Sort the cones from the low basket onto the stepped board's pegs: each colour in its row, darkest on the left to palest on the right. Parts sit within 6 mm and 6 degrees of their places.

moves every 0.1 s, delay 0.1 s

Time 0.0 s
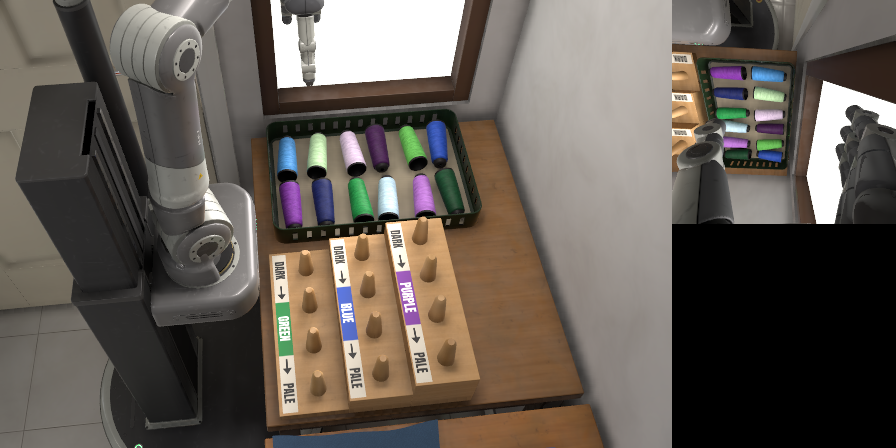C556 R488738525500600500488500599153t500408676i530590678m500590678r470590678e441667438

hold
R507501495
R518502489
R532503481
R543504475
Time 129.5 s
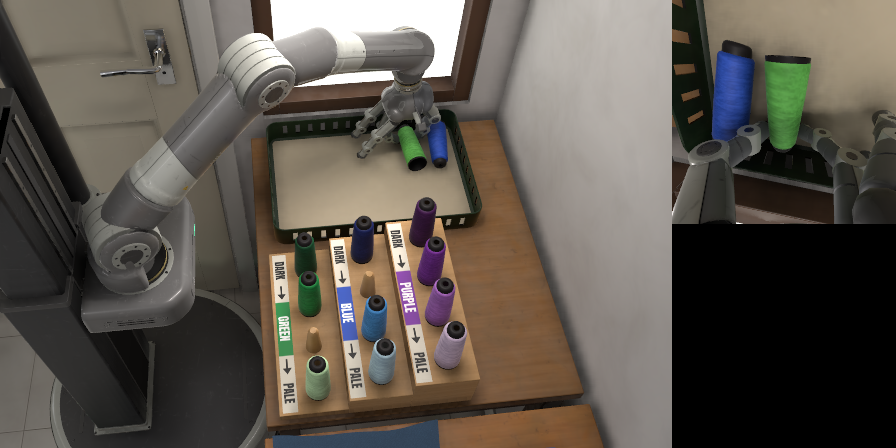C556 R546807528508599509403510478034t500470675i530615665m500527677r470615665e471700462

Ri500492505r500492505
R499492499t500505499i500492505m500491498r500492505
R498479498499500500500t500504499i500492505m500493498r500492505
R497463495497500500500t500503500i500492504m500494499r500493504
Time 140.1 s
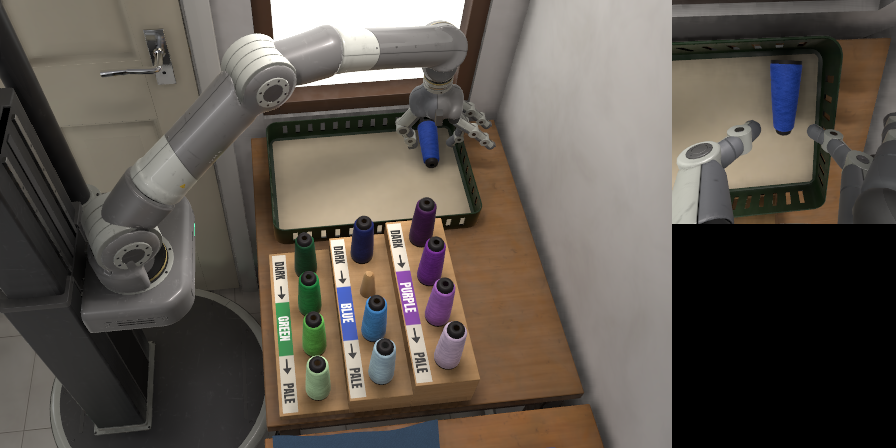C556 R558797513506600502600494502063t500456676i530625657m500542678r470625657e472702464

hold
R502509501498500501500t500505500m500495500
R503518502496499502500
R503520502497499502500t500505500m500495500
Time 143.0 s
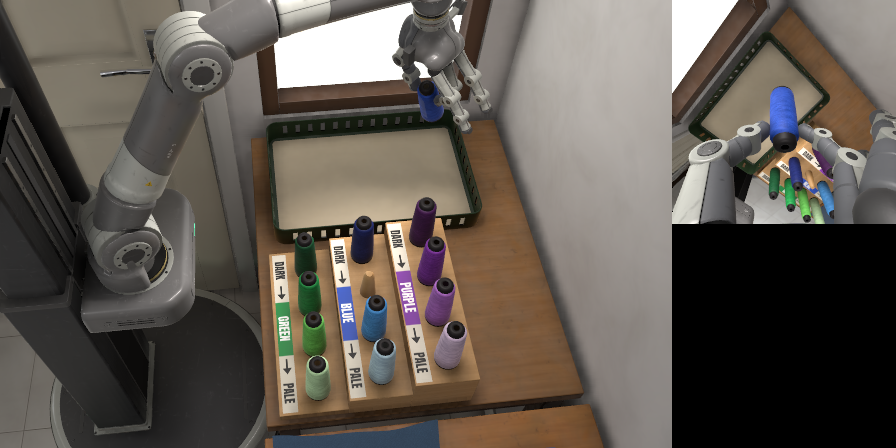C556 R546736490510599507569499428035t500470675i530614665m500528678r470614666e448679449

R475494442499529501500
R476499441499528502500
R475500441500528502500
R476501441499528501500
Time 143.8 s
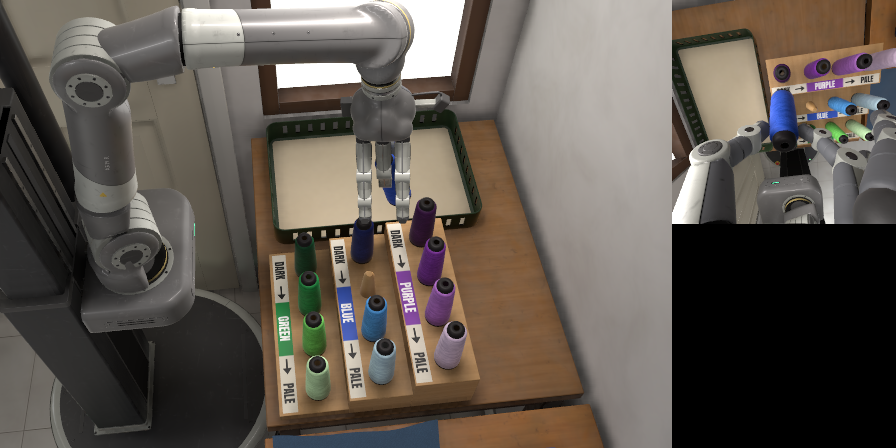C556 R524732439511599499487500401035t500470676i530614665m500528678r470615665e419668429

R483538461500534501500
R490542476499529501500
R496538490499522501500
R499526497499513500500
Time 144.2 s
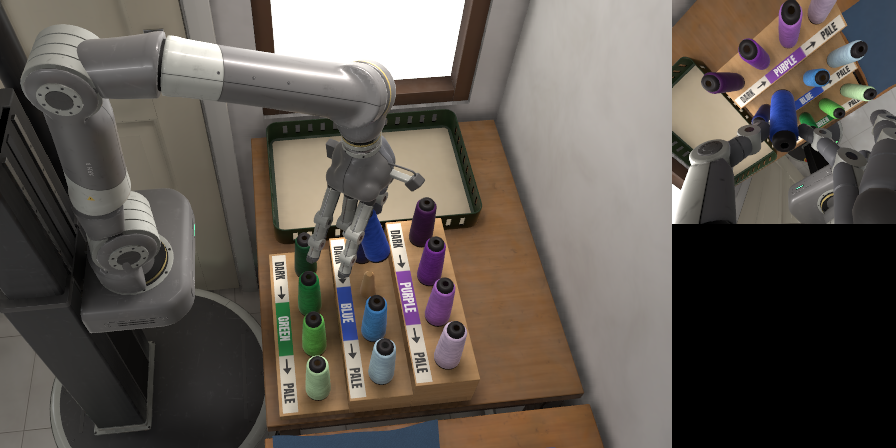C556 R516748421507600495439500421035t500470676i530614665m500528678r470615665e414667426

R499514499500506500500
R499505500500503500500
hold
hold
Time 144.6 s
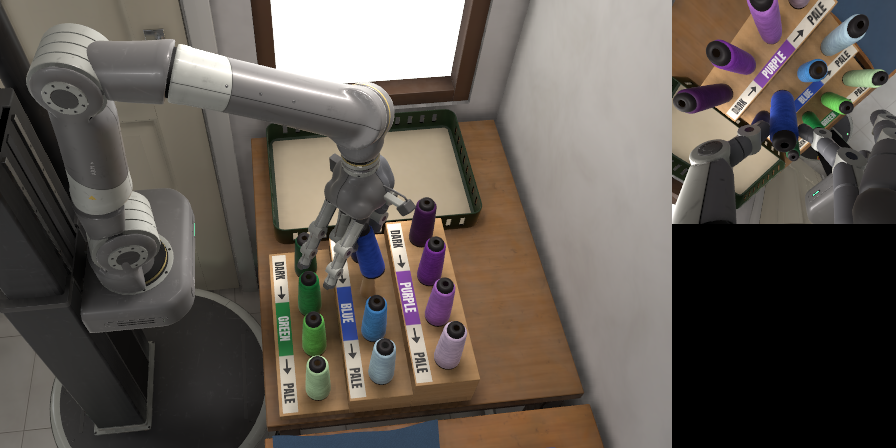C556 R516754421506600494431500428035t500470676i530614665m500528678r470615665e415667427

hold
R504501498503499507500t500504499i500499501m500494498r500499501
R508504495506500513500t500505499i500495503m500493498r500497502
R510511494507500512500i500494504r500496503
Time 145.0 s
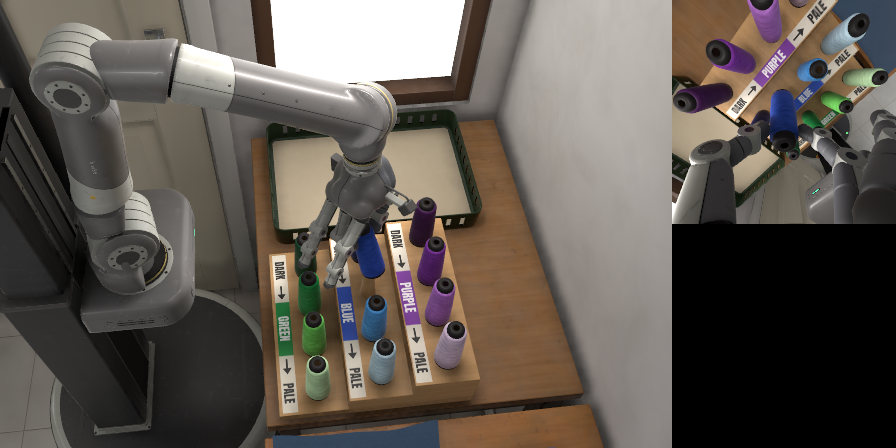C556 R517754420499600497431497427035t500470676i530614665m500527678r470615665e423668429

R507517494507500508500i500493504m500493498
R505523495507501506500i500495503r500496503
R506530495506501506500i500495503
R503530496
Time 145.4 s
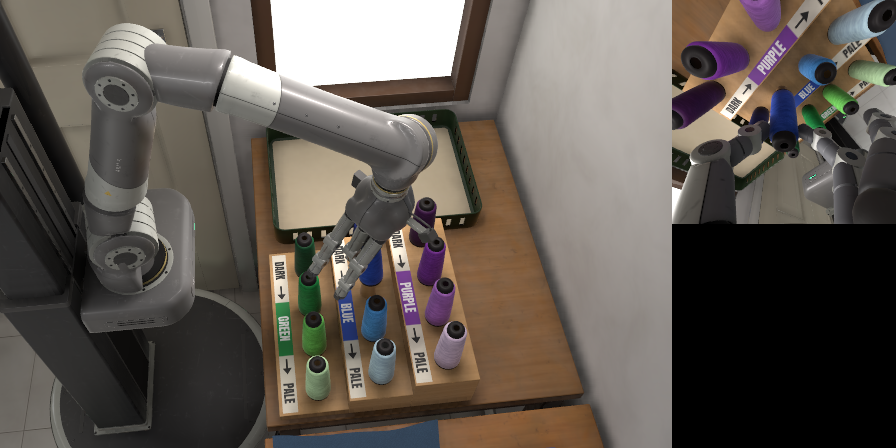C556 R520761418487599506431496427034t500470676i530607669m500527678r470611668e434671431

R500525499i500497502r500499500
R499519500
R500514500
R500507500500500500500i500499501r500497502
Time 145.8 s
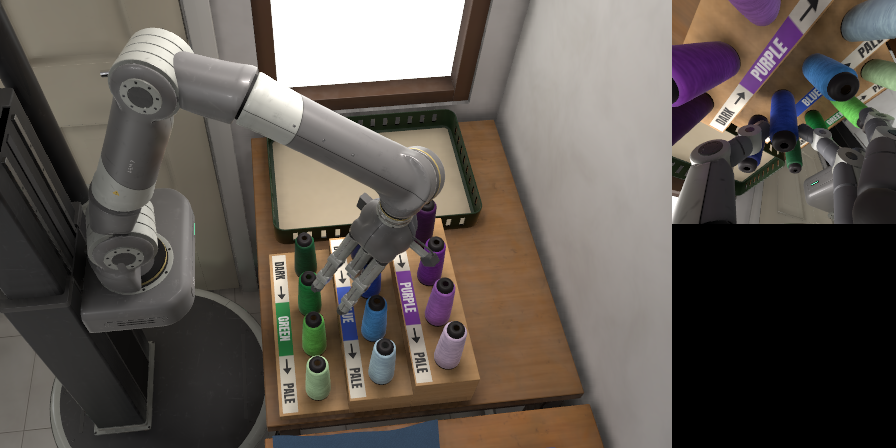C556 R520773417484598509431496427034t500470676i530604671m500527678r470608670e440673432

Rr500495503
hold
hold
Rt500502499m500496499r500501500
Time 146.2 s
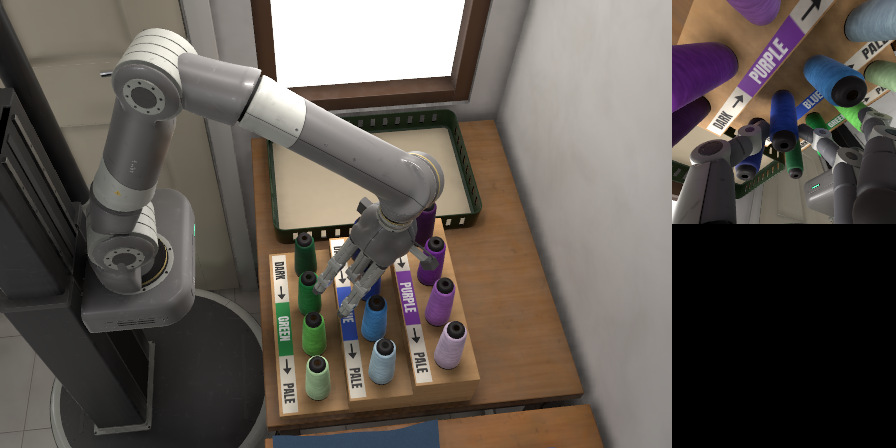C556 R520775417484598509431496427034t500470676i530603672m500527678r470604672e441673432

R500496500t500500501m500499500r500502499
R500486500t500498500m500502500
R498474500t500497500m500503500
R492461501499500497500t500496500m500504500
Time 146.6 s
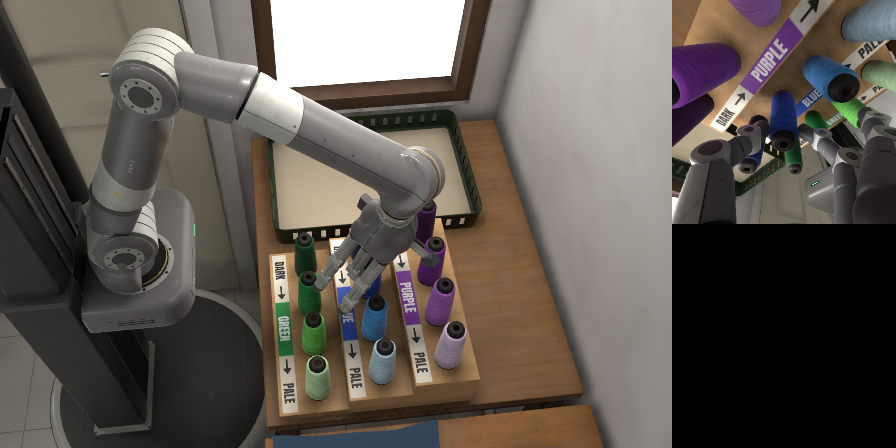C556 R520771417484598509431496428037t500469676i530603672m500529678r470606671e440673431

R485452502497500495500t500492500i500506496m500508500r500506496
R479449502496500494500t500485500i500514491m500515500r500512492
R478452502496499493500t500478500i500516490m500522500r500514490
R480460502496499494500t500475500i500515490m500525500r500512491
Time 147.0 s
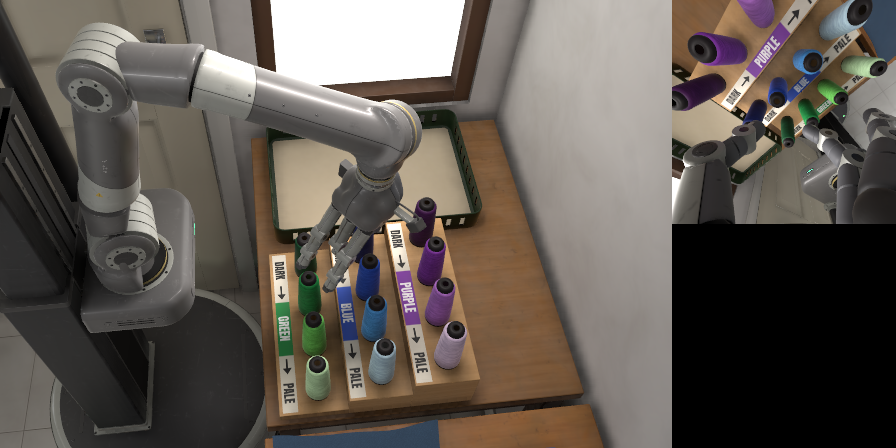C556 R512747418495600504431499427063t500456676i530614665m500543678r470616665e418668427

R484470502497500495500i500509493r500508493
R491482502498500497500i500505495
R495490501t500495499i500503497r500502498
Ri500504496r500504496
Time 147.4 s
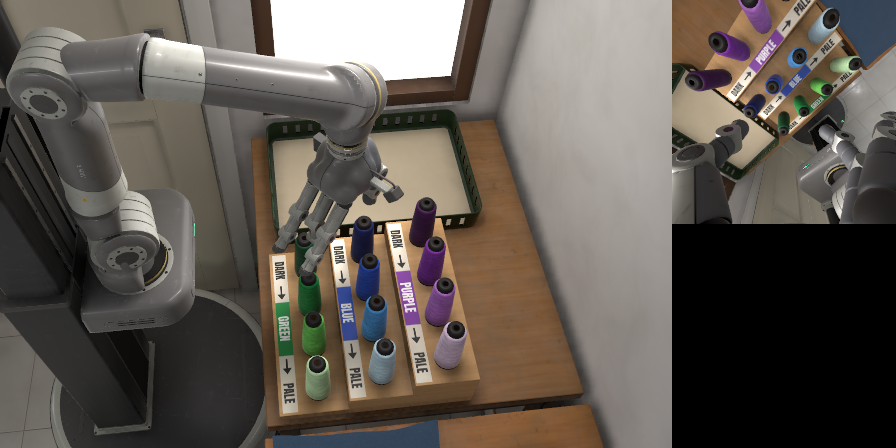C556 R508738419501600500431501427098t500439676i530621660m500560678r470621660e409667424

hold
R500500500
Rr500503497
hold
Ri500505496
hold
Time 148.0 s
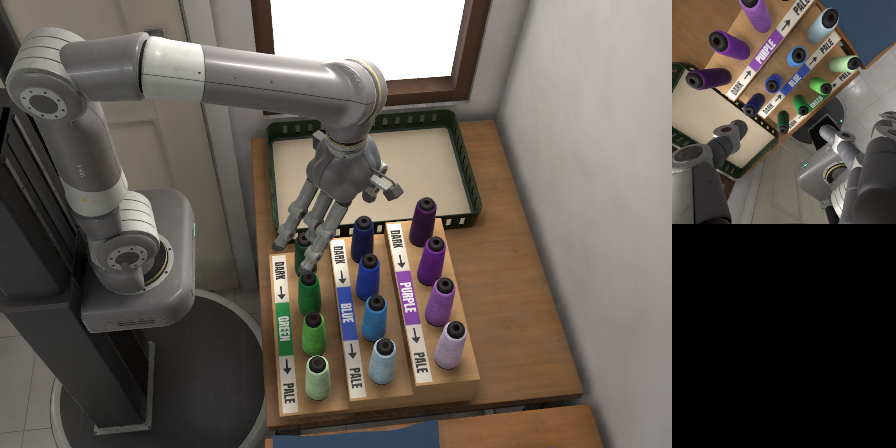C556 R507737419500600500431500427100t500438676i530621660m500561678r470621661e409667424

Ri500503497r500503497
hold
hold
Rr500503497
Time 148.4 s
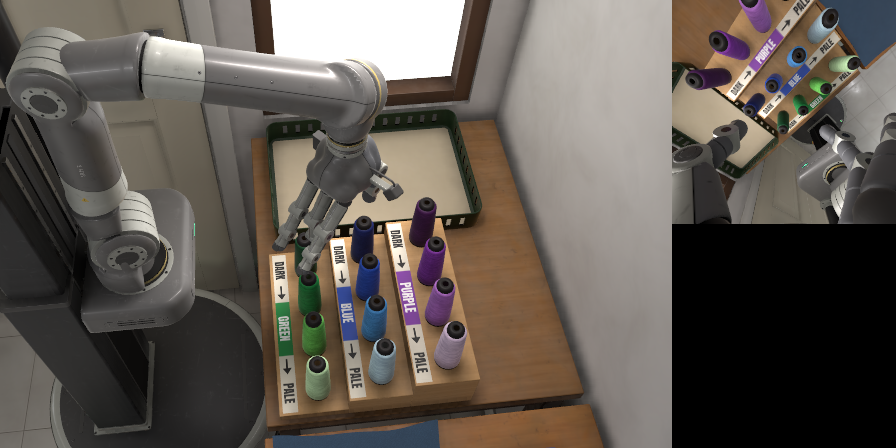C556 R507737419500600500431500427100t500438676i530625657m500561678r470619662e409667424

Rr500503497
Rr500503497
Rr500503497
hold
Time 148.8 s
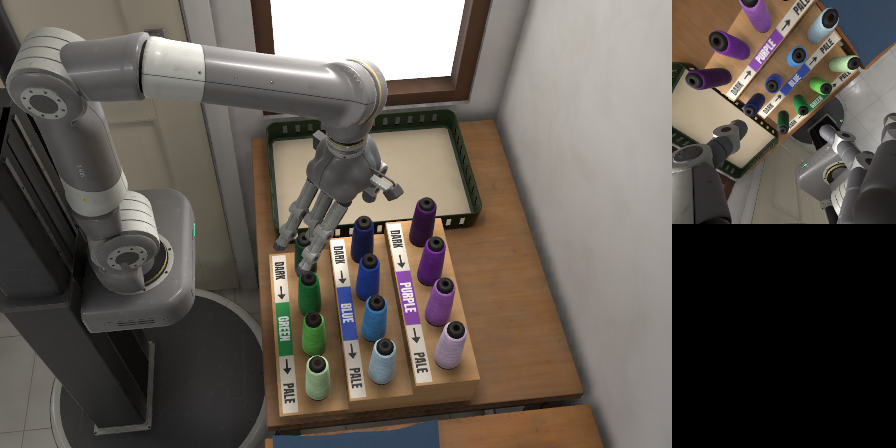C556 R507737419500600500431500427100t500438676i530625657m500561678r470617663e409667424

hold
hold
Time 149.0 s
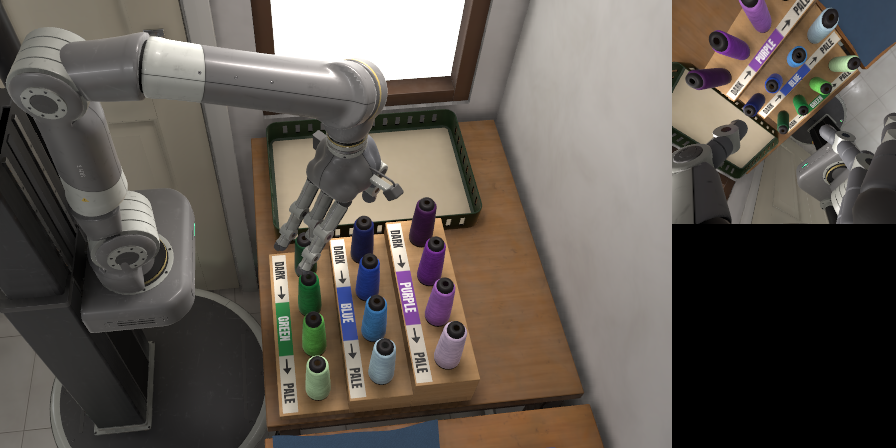C556 R507737419500600500431500427100t500438676i530625657m500561678r470616664e409667424

Rr500506495
hold
hold
Rr500505496
Rr500505496
Rr500505496
Rr500504496
Rr500503497
done
